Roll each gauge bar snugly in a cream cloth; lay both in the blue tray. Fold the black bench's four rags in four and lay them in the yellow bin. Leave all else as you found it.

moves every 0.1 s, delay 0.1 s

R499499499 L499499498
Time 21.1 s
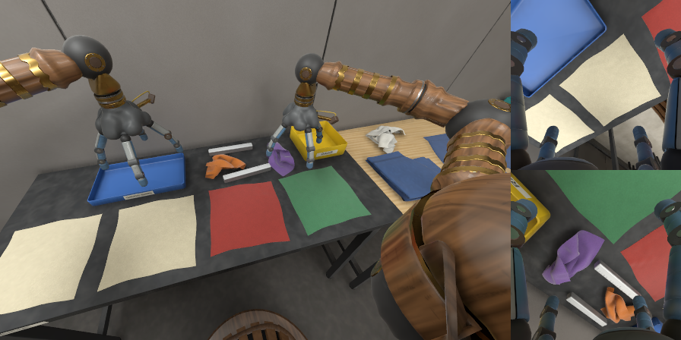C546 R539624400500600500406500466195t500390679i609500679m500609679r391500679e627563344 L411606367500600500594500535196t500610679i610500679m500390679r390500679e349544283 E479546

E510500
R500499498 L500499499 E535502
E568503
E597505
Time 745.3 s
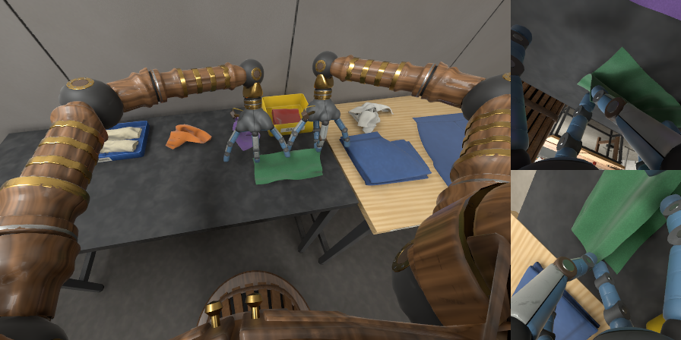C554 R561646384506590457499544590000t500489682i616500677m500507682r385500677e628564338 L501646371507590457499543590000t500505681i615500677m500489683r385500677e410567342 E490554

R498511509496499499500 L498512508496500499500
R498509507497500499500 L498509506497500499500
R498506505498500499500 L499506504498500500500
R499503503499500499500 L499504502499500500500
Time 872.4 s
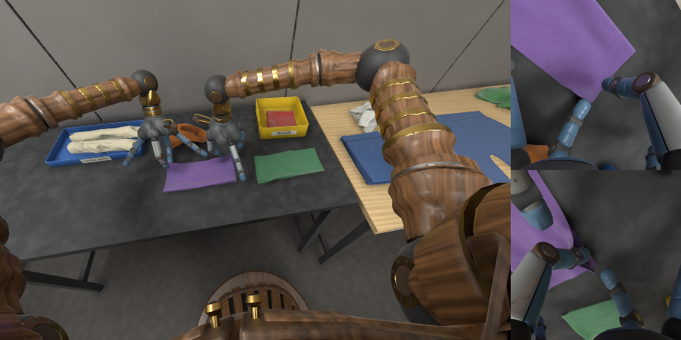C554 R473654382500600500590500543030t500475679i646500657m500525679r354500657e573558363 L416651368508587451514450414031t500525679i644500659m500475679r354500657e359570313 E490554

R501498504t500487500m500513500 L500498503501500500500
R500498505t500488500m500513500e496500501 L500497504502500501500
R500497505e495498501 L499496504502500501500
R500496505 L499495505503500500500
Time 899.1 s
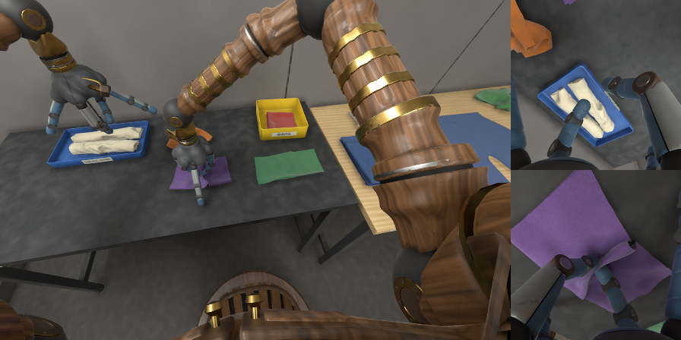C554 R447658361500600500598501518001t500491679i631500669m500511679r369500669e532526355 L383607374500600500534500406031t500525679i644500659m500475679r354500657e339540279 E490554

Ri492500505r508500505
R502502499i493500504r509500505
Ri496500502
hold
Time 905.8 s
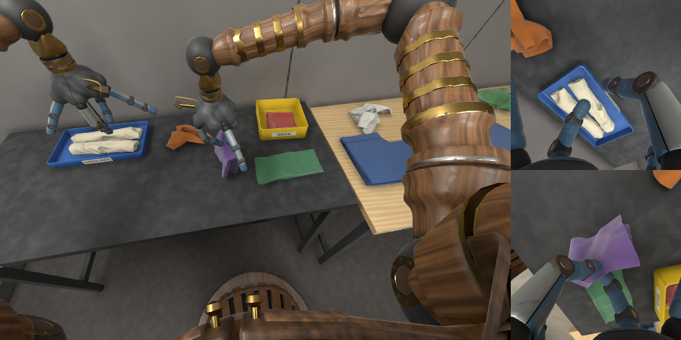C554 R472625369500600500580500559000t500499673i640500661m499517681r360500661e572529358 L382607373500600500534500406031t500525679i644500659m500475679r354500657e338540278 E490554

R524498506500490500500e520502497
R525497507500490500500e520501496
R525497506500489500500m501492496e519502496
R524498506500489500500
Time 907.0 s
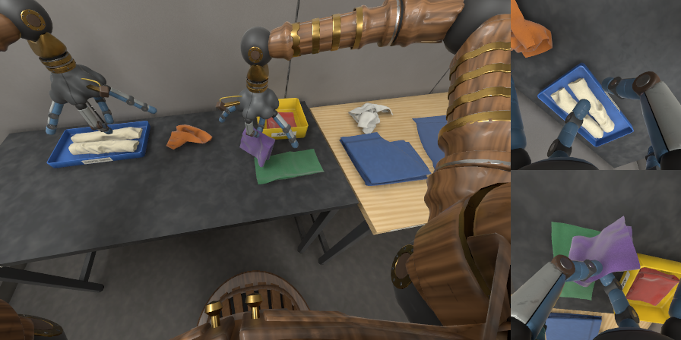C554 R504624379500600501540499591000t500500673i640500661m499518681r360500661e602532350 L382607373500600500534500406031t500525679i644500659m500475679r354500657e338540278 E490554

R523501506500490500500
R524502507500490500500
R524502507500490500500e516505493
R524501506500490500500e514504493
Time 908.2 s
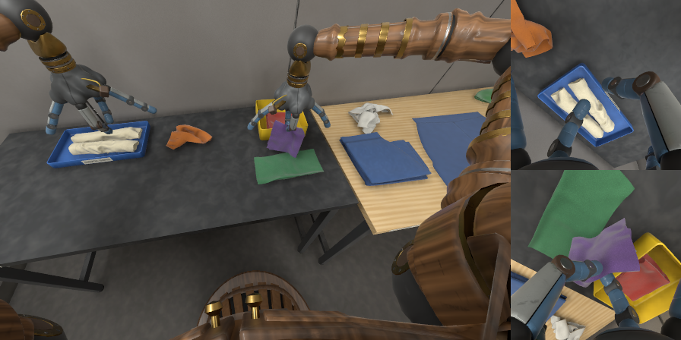C554 R532626388500600500495500600000t500500672i640500661m499518681r360500661e623538339 L382607373500600500534500406031t500525679i644500659m500475679r354500657e338540278 E490554

R508501501500497500500
hold
hold
R500499499
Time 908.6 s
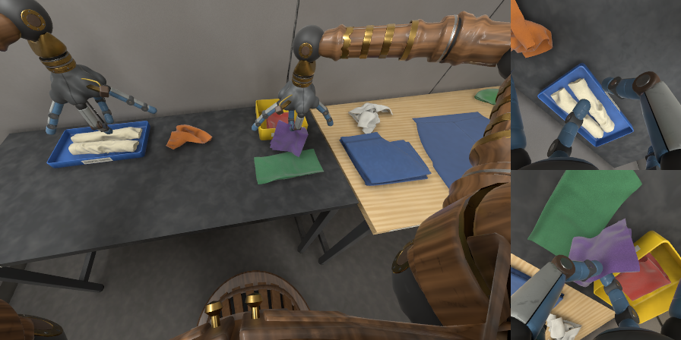C554 R534627389500600500492500600000t500500672i640500661m499518681r360500661e624539338 L382607373500600500534500406031t500525679i644500659m500475679r354500657e338540278 E490554

hold
hold
R501499499
hold
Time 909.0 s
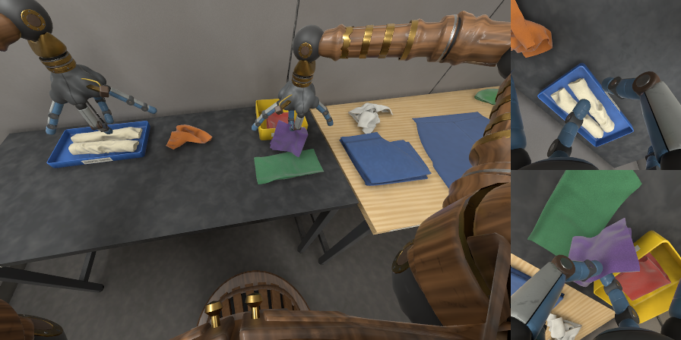C554 R534627389500600500492500600000t500500672i640500661m499518681r360500661e624539338 L382607373500600500534500406031t500525679i644500659m500475679r354500657e338540278 E490554

hold
hold
R500499500501499500500
R500500502
R500501504
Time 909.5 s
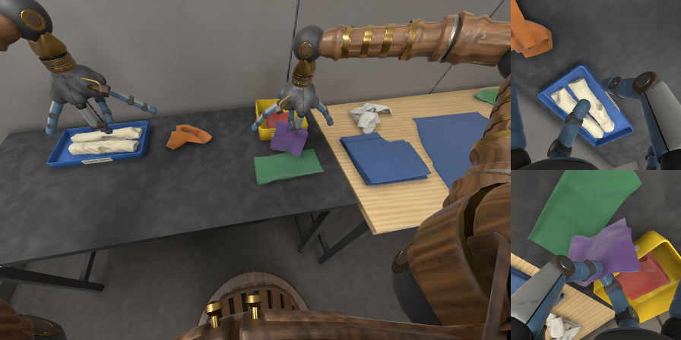C554 R534626389500600500491500600000t500500672i640500661m499518681r360500661e624539338 L382607373500600500534500406031t500525679i644500659m500475679r354500657e338540278 E490554

R501502508
R501502511
R500503513500499500500
R500503513
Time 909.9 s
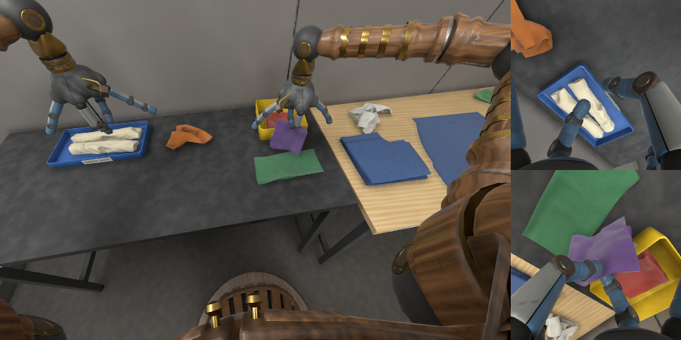C554 R534627393500600500491500600000t500500672i640500661m499518681r360500661e623540340 L382607373500600500534500406031t500525679i644500659m500475679r354500657e338540278 E490554

R500503514500499500500e492504507
R500503514e490504508
R499503513500499500500e489506509
R499504513499499500500e490509509
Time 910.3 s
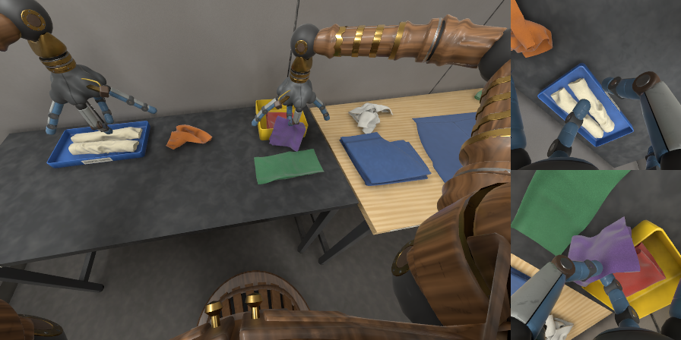C554 R534629399500600500490500599000t500500672i640500661m499518681r360500661e620542342 L382607373500600500534500406031t500525679i644500659m500475679r354500657e338540278 E490554

R500504513499499500500e489507509
R500504513499499500500
R500503513499499500500
R500504514
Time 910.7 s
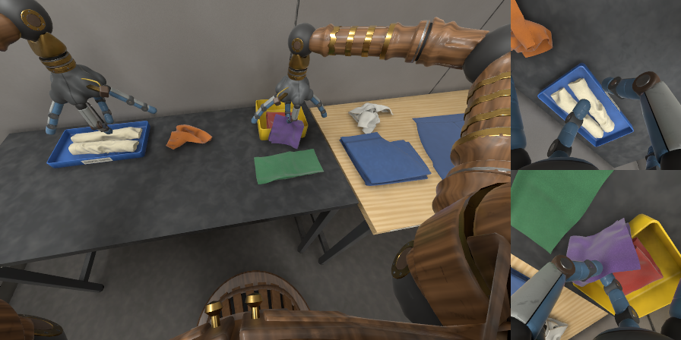C554 R534632406500600497488503599000t500500672i640500661m499518681r360500661e616545346 L382607373500600500534500406031t500525679i644500659m500475679r354500657e338540278 E490554

R499505514499499500500
R499505513
R499504513499499500500
R499504513499499500500
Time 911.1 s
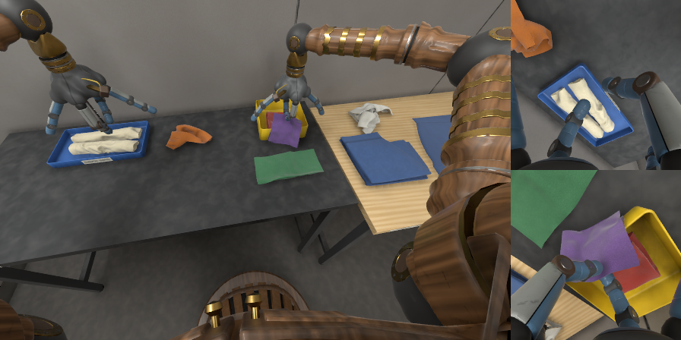C554 R533634412500600495487505599000t500500672i640500661m499518681r360500661e613548348 L382607373500600500534500406031t500525679i644500659m500475679r354500657e338540278 E490554

R499505513499500499500e485507509
R499505513499500499500e484506509
R499505513498499500500e484508509
R500506513e483509510
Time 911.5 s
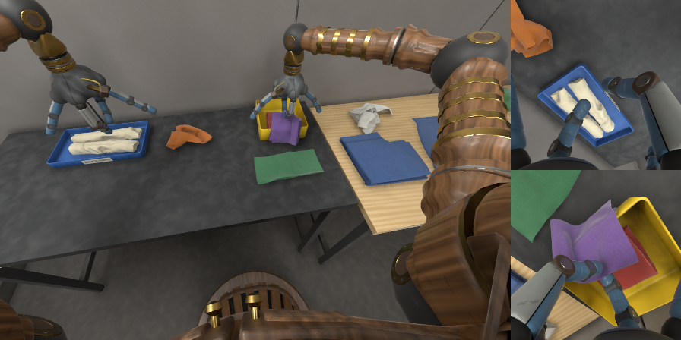C554 R533636419501600492486508599000t500500672i640500661m499518681r360500661e606552353 L382607373500600500534500406031t500525679i644500659m500475679r354500657e338540278 E490554

R499505513499500500500m501492496e483508509
R499505513499500500500
R499505513498500500500
R500506513
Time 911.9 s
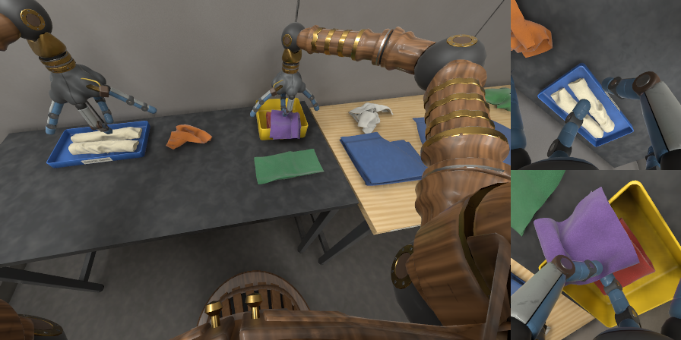C554 R532639424501599489485511598000t500500672i640500661m499518681r360500661e602554355 L382607373500600500534500406031t500525679i644500659m500475679r354500657e338540278 E490554

R499506513499499499500
R500506512499499499500
R499507512498500500500
R500507512
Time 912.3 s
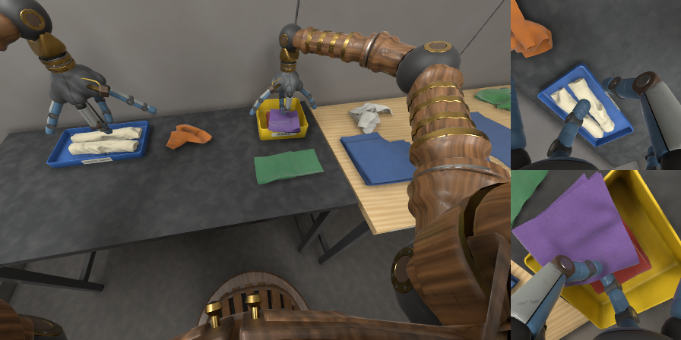C554 R532642430501599486484514598000t500500672i640500661m499518681r360500661e595557358 L382607373500600500534500406031t500525679i644500659m500475679r354500657e338540278 E490554

R499507512499500500500
R499507512499500499500
R499507512499500499500e472507508
R500507511499500500500
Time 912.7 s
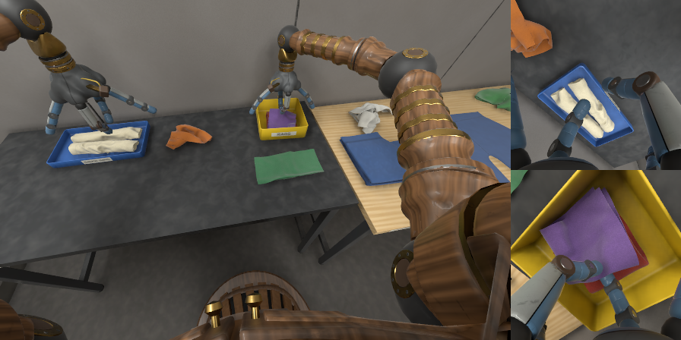C554 R531646437502598482485518597000t500500672i640500661m499518681r360500661e584562361 L382607373500600500534500406031t500525679i644500659m500475679r354500657e338540278 E490554

R500505510499500500500
R500505508499500499500
R500503505
R501502503500500500500
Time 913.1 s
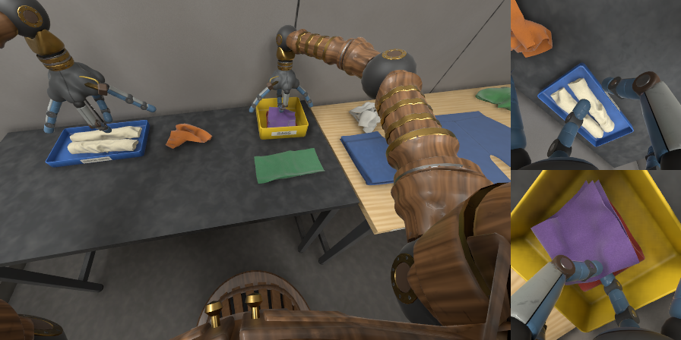C554 R531647441502598480485520597000t500500672i640500661m499518681r360500661e578563363 L382606373500600500534500406031t500525679i644500659m500475679r354500657e338539278 E490554

hold
hold
hold
R501499499501500500500t500483507i503500499m501496497r497500499
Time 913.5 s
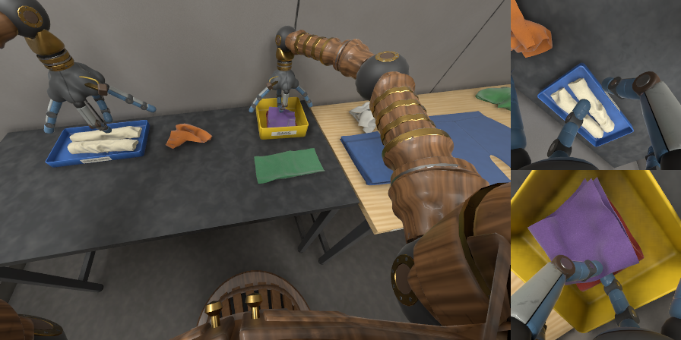C554 R531648442502598480485520597000t500500672i640500661m499518681r360500661e576564363 L382606373500600500534500406031t500525679i644500659m500475679r354500657e338539278 E490554

R501499499502500500500t500474508m502502497
R501499499502500500500t500469507m502509497
R501499499502500501500t500479501i502500499m501516499r497500498
R500499499502500501500t500486499i503500498m500518501
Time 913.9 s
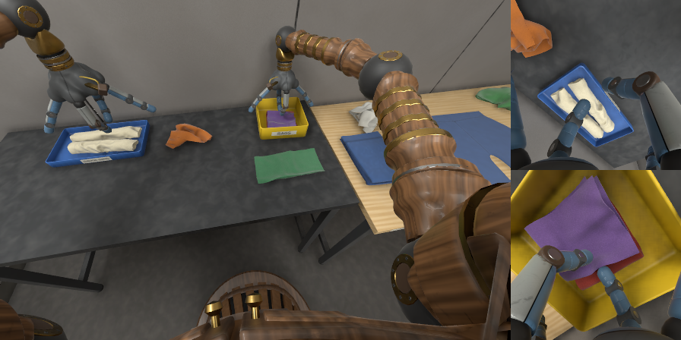C554 R531648443502598482485518597023t500476680i643500659m500519678r357500660e578564363 L382606373500600500534500406031t500525679i644500659m500475679r354500657e338540278 E490554

R500498499503500500500t500494499
R501498499503500500500
R502499499502500501500m499504501
R501499499502500501500
